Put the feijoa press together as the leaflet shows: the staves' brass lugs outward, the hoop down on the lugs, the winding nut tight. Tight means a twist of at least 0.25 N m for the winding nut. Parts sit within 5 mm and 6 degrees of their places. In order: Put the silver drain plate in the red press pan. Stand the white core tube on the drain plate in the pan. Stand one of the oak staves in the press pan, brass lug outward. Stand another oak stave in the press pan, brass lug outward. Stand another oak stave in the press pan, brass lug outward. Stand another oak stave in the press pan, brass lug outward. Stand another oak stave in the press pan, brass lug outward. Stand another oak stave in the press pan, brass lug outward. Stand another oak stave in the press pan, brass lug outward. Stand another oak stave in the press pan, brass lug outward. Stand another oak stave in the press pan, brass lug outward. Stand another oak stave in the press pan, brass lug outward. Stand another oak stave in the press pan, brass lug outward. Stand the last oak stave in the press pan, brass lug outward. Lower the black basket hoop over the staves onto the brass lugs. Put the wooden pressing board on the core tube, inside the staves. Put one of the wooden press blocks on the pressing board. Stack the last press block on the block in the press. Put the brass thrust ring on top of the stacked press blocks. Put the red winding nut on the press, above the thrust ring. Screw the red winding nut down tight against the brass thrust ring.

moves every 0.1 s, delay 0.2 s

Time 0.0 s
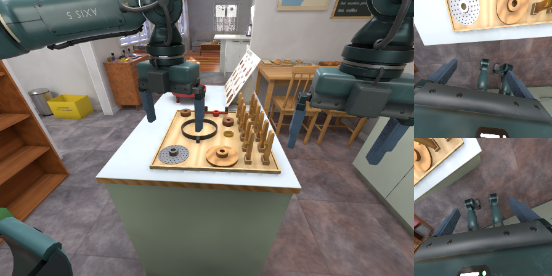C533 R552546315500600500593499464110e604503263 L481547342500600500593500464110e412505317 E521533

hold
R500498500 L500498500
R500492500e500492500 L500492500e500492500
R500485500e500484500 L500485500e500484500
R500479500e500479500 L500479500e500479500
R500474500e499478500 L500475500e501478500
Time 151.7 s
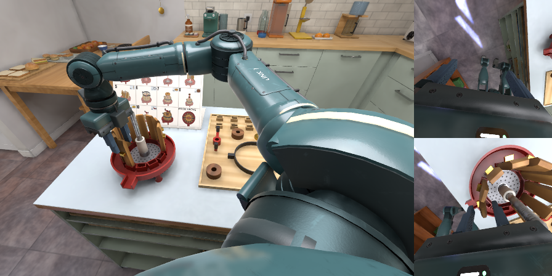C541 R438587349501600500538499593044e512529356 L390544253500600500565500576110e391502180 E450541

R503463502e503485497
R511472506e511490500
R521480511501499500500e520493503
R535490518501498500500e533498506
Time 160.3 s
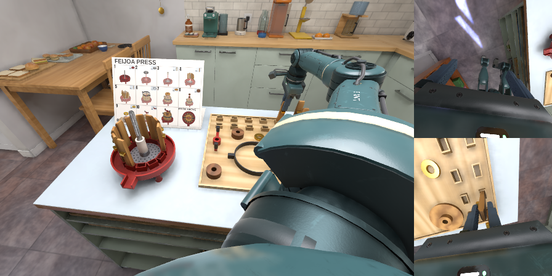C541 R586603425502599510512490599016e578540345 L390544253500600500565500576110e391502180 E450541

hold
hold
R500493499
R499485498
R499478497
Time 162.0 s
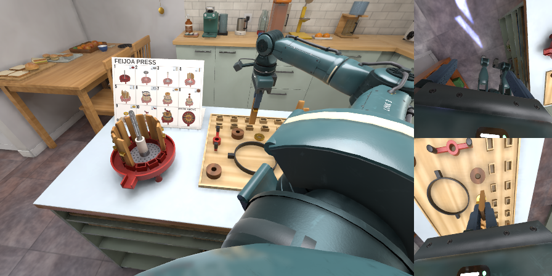C541 R543586401502600508504492600011e587540336 L390544253500600500565500576110e391502180 E450541

R446494471498497501500
R447494471499497500500
R447494471499497500500
R447494471498497500500
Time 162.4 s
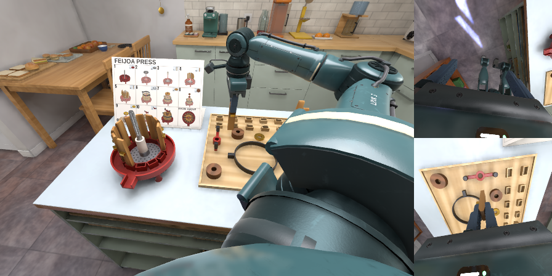C541 R520583388501600506499494600011e581539342 L390544253500600500565500576110e391502180 E450541

R447493471498497500500e466491519
R447493471498497500500e462489519
R447493471499497501500e460490517
R447494471499497501500e457492515
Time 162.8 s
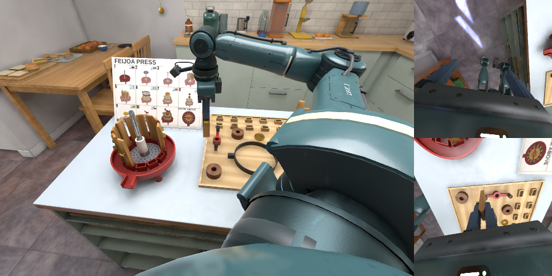C541 R496580375502600504495496600011e568537350 L390544253500600500565500576110e391502180 E450541

R447494471499497500500e453492513
R447493471498497500500e449492510
R448493471498497500500e450492506
R451494473499497501500e453492502
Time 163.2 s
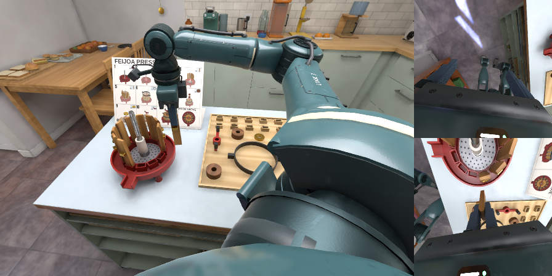C541 R472578362502600503490498600011e549533357 L390544253500600500565500576110e391503180 E450541

R455495475499498501500e455491498
R464498480499498500500e463496497
R474502486e473500497
R486510492e487504499
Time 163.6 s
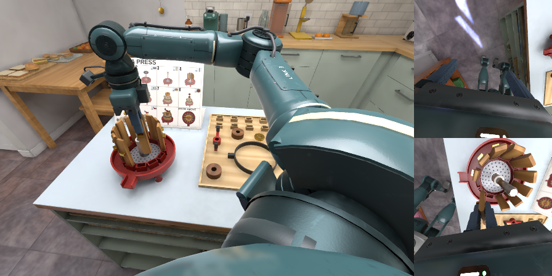C541 R451575351501600500487500599011e527528358 L390544253500600500565500576110e391502180 E450541

R495518497e496506500
R498517499
R499513500
R500506500
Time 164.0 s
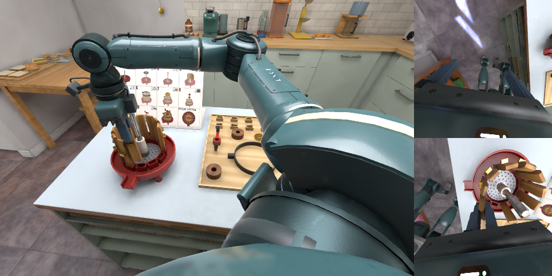C541 R446581348502600500486500599011e519530358 L390544253500600500565500576110e391502180 E450541

hold
hold
hold
R502502501
R504504502499499501500
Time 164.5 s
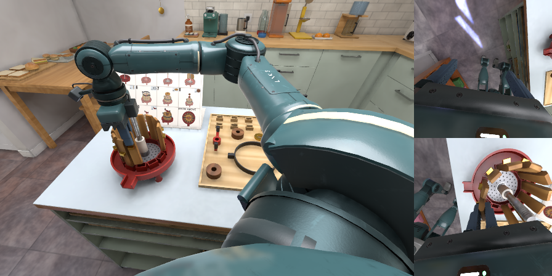C541 R446583348501600500486500599011e519531358 L390544253500600500565500576110e391502180 E450541

R504507502
R502509501
R500512499
R499513499
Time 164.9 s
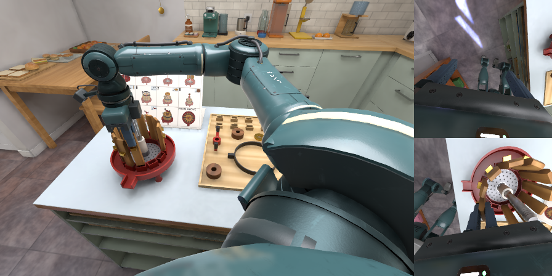C541 R447585348500600500485500599011e521532358 L390544253500600500565500576110e391502180 E450541

R500511500
R500507500
R500504500
hold
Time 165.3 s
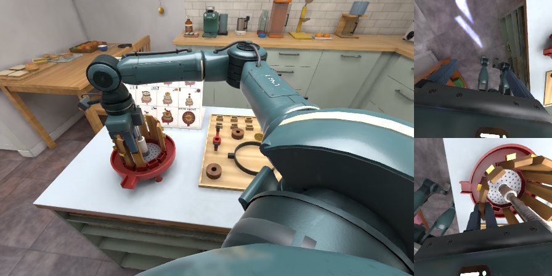C541 R447590348501600500485500599011e521534358 L390544253500600500565500576110e391502180 E450541

hold
hold
R500499500500501500511
hold
hold
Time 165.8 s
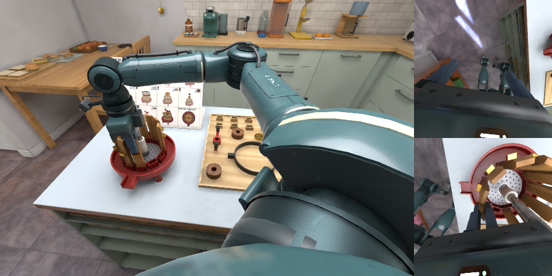C541 R447591348501600500485500599011e521535358 L390544253500600500565500576110e391502180 E450541

hold
hold
hold
hold
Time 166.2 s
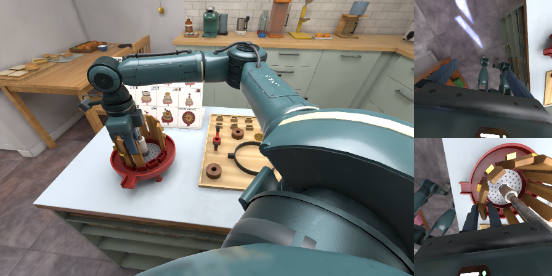C541 R447591348500600500486500599022e521535358 L390544253500600500565500576110e391502180 E450541

hold
R500493500500499500514
R500485500
R500477500500500500500
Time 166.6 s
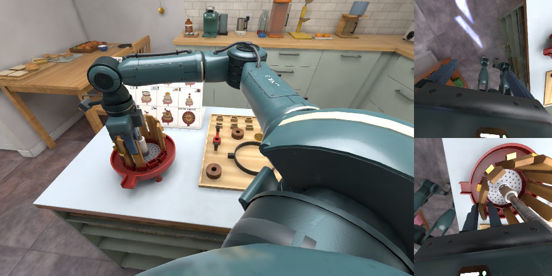C541 R447590348501600500486501599022e521535358 L390544253500600500565500576110e391502180 E450541

R503473502
R511477508
R521485516500501500500
R533494525e533497502
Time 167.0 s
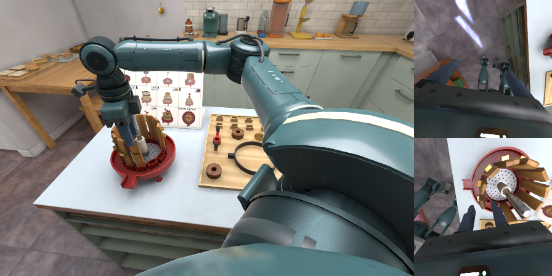C541 R448580349500600500485500599036e521531358 L390544253500600500565500576110e391502180 E450541

R541500531500502500500
R546504534
R547505535500502499500
R547505536
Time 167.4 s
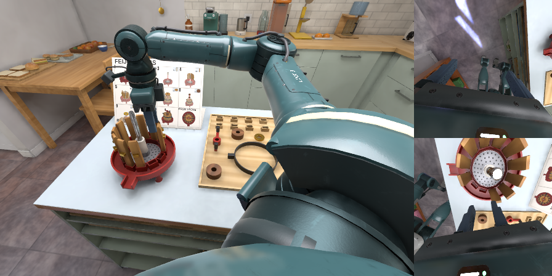C541 R463578360500600500488500599036e535531359 L390544253500600500565500576110e391503180 E450541

R546505536500501500500
R546505535501502500500
R547505535
R547505535500502499500
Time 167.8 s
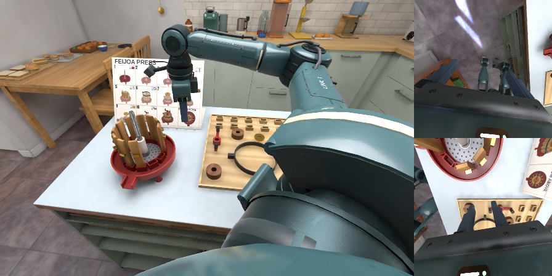C541 R484580376500600499490501599036e554535356 L390544253500600500565500576110e391503180 E450541

R546505535
R546505535500501500500
R547505535501502500500
R547505536501502500500
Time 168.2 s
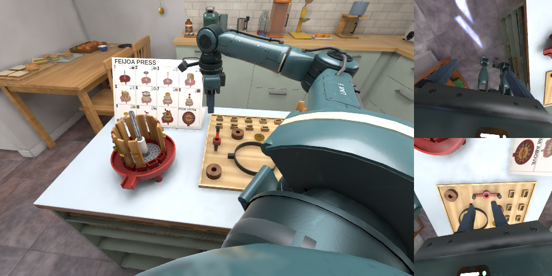C541 R505583392501600499492501600036e566537352 L390544253500600500565500576110e391503180 E450541

R546505536500502500500
R544505534
R542505532501501499500
R536504527501501499500
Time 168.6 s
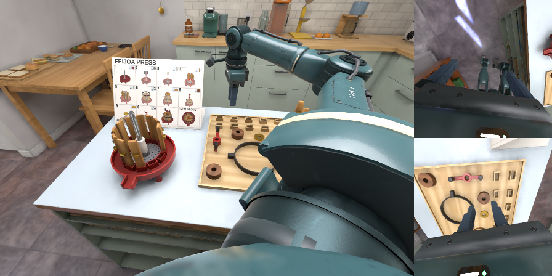C541 R526585407500600499495501600036e572538349 L390544253500600500565500576110e391503180 E450541

R528503522501501500500
R518502515
R510501509e496496502 Le500501500
R504501504
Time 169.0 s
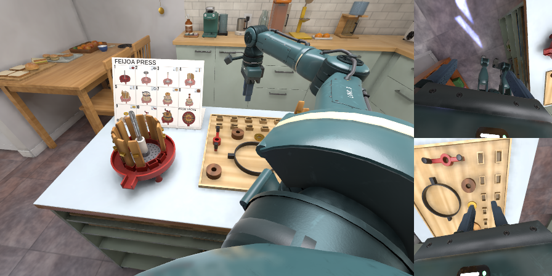C541 R541586418501600500496500600036e571538349 L390544253500600500565500576110e391503180 E450541

R501499501500501500500
hold
R500500500
B499499499
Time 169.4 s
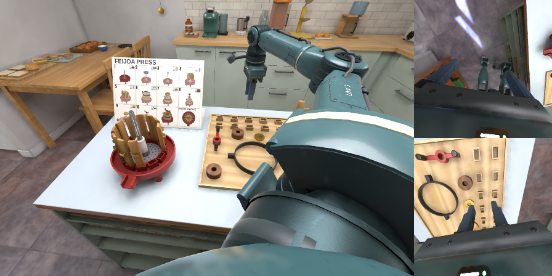C541 R543586420501600500497500600036e570537350 L390544253500600500565500576110e391502180 E450541

B494495495
B485488488
B475480479
B467475473
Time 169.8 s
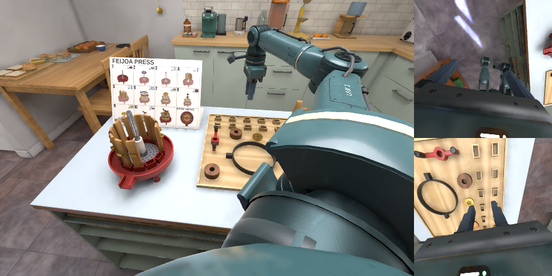C541 R543586420501600500497500600036e569537350 L390544253501600500565499576110e391502179 E450541

B463472470
B465473471
B470477475
B479484482
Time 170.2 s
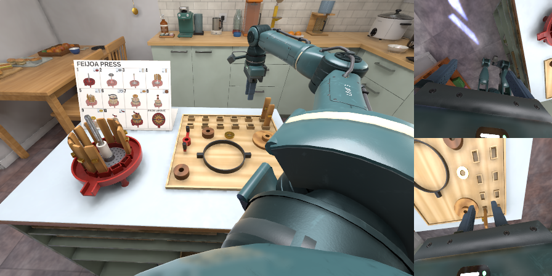C541 R543586420501600500497500600036e565537351 L390544253500600500565500576110e389502179 E450541

B489492491
hold
hold
hold
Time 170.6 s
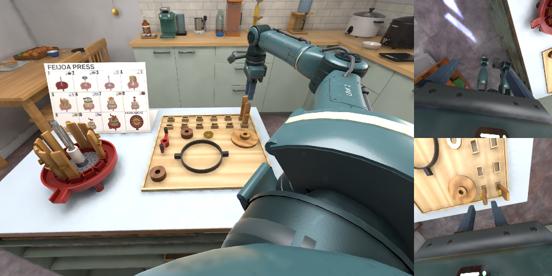C541 R543586420500600500497500600036e569537350 L390544253500600500565500576110e391502180 E450541

hold
hold
hold
hold
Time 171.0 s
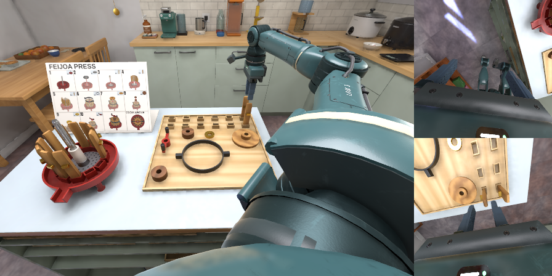C541 R543586420501600500497500600036e569537350 L390544253500600500565500576110e391502180 E450541

R504501502
R507503504
R505510503
R502516501
R501521501
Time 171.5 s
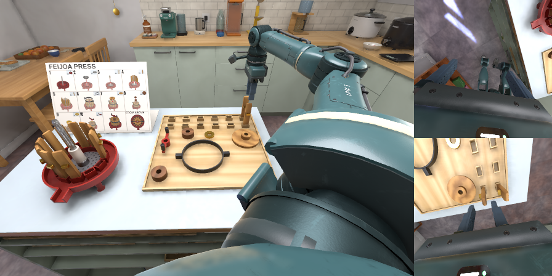C541 R545587420501600500497500600036e569537350 L390544253500600500565500576110e391502180 E450541

R501525501
R500525500
R500522500
R500516500
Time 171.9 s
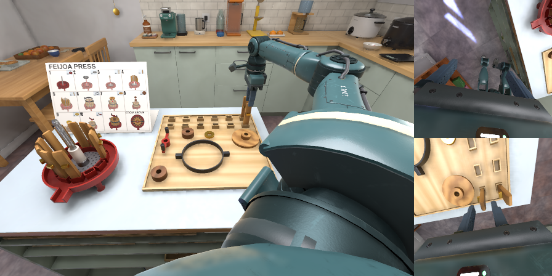C541 R545596421501600500497500600036e569539350 L390544253500600500565500576110e391502180 E450541

R500510500
R500505500
hold
hold
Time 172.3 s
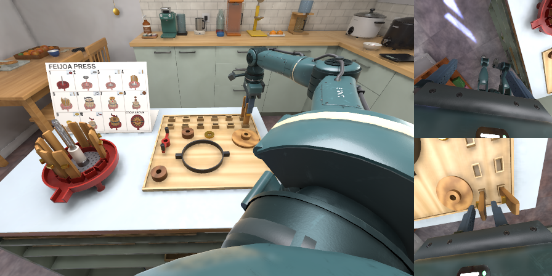C541 R545603421501600500497500600036e569540350 L390544253500600500565500576110e391502180 E450541

R499499500500501500470
hold
R499500500
hold
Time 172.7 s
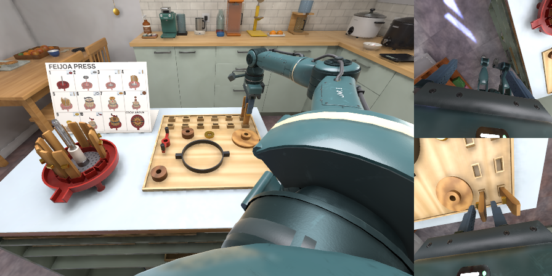C541 R545604421501600500498500600030e569540350 L390544253500600500565500576110e391502180 E450541

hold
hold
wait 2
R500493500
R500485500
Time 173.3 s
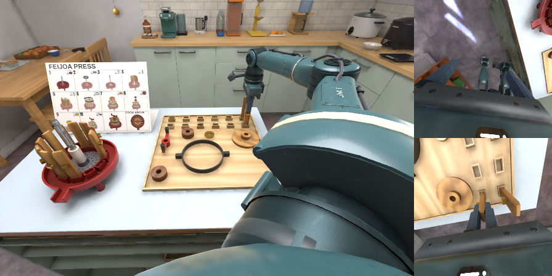C541 R545604421501600500498500600011e569540350 L390544253500600500565500576110e391502180 E450541

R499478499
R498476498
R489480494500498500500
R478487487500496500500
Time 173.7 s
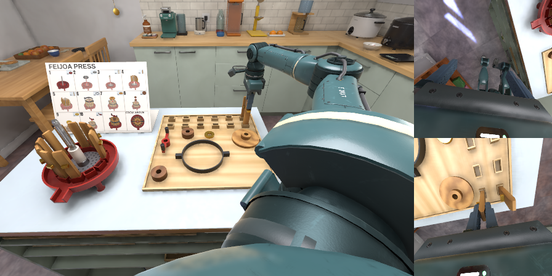C541 R545598421501600500498500600012e569539350 L390544253500600500565500576110e391502180 E450541

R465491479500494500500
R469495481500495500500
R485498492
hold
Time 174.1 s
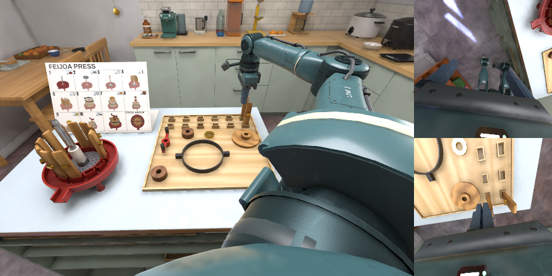C541 R535591415501600500492500600002e571538349 L390544253500600500565500576110e391502180 E450541

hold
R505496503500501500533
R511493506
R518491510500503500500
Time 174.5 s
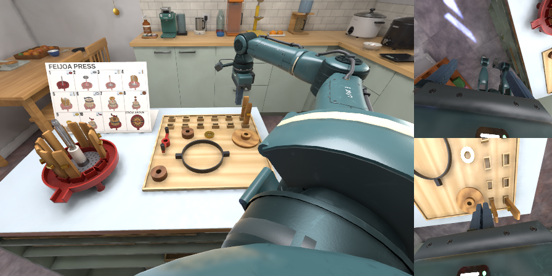C541 R531591413501600500491500600002e571538349 L390544253500600500565500576110e391502180 E450541

R523491513500504500500
R519499511500503500500
R511509507500502500500
R505513504
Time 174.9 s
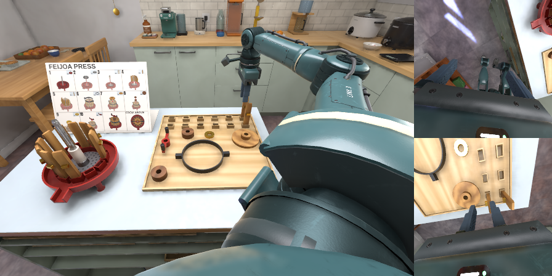C541 R539587417501600500495500600035e570538349 L390544253500600500565500576110e391502180 E450541

R501511501
R500507500
hold
hold
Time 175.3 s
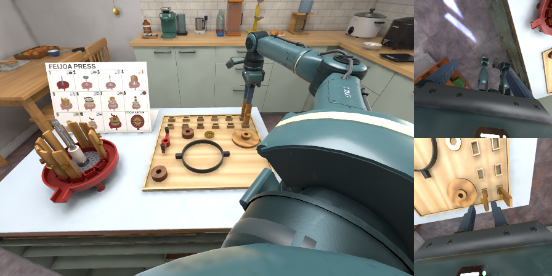C541 R542591419501600500496500600035e570539349 L390544253500600500565500576110e391502180 E450541

hold
R505500502
R509501504
R508507504500501500500
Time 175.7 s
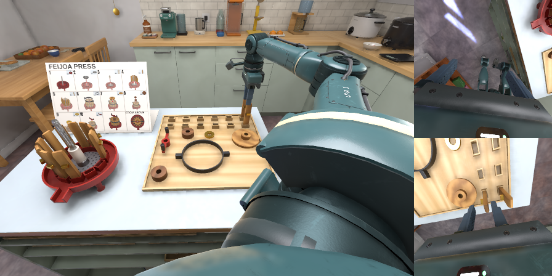C541 R542592419501600500496500600035e570539349 L390544253500600500565500576110e391502180 E450541

R505514503
R503520502
R500523501
R500518500
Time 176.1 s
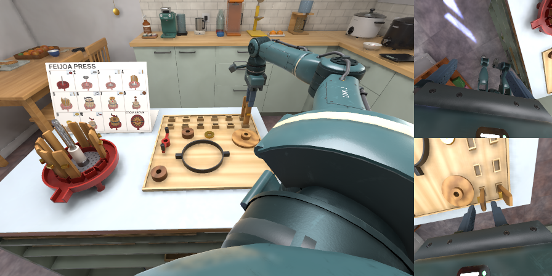C541 R545596421501600500497500600035e570539350 L390544253500600500565500576110e391502180 E450541

R500511500
R500505500
hold
hold
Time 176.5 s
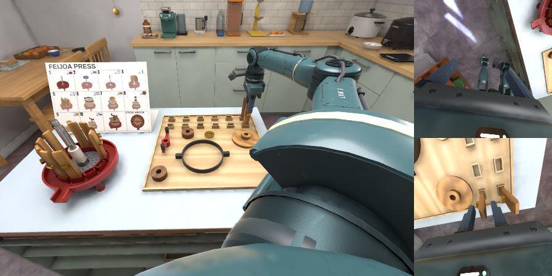C541 R545603421501600500497500600035e569541350 L390544253500600500565500576110e391502180 E450541

R500500500500500500471
hold
hold
R500500499
hold
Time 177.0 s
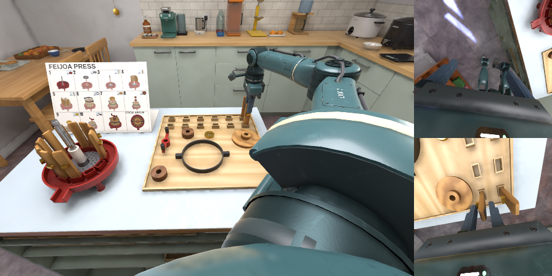C541 R545603421501600500497500600022e569541350 L390544253500600500565500576110e391502180 E450541

R500500500
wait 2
R500493500
R499485500
R496478498
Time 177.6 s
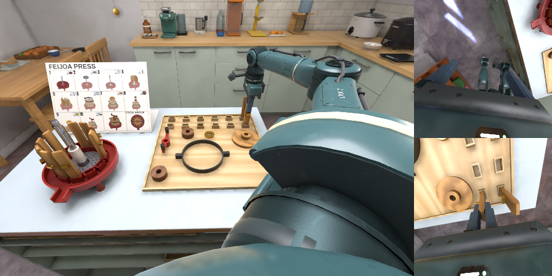C541 R545603421501600500497500600011e569541350 L390544253500600500565500576110e391502180 E450541

R490476494500499500500
R478479486500496500500
R464484479500494500500
R455488474500493500500
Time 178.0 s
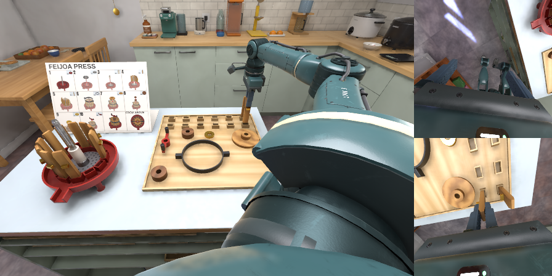C541 R543595420501600501497500600011e570539349 L390544253500600500565500576110e391502180 E450541

R450492471499492500500
R448494469499491500500
R448494470499491500500e486495507 Le500500500
R449494470499491500500
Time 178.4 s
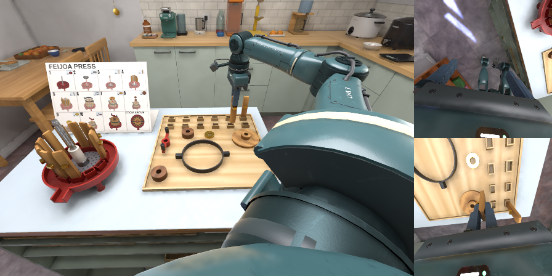C541 R524589409501600501486499599011e570539350 L390544253500600500565500576110e391502180 E450541

R448493470500492501500
R448494470500492500500
R449493470500491500500
R448493470500491500500
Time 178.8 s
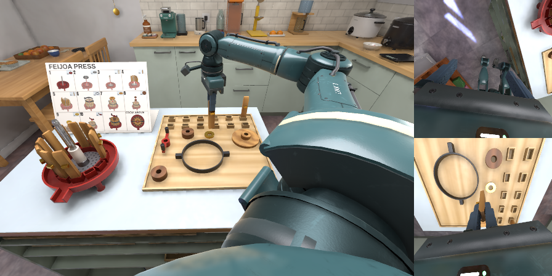C541 R501586396501600501473500596011e563537353 L390544253500600500565500576110e391502180 E450541

R448493470499492500500e463493509
R449493470499492501500
R449493471500491501500
R448494470500491500500
